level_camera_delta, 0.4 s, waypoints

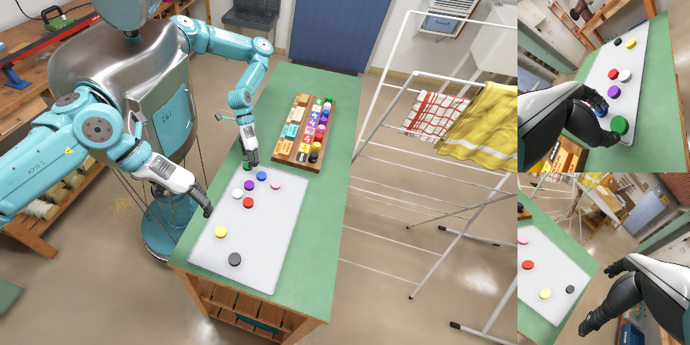R -143 490 307, 0 100 0, 95 0 -32, 96, tips 15 -12 123, 21 106 124, 4 106 125. L -8 740 661, 0 100 0, -45 0 90, 49, tips 15 -15 124, 24 -79 125, 7 -79 125. Base. Camera 797, 3 78 63, 100 -4 0

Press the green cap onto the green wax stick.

R500500500 L499510500500500500499t500500500i500500501m500500500
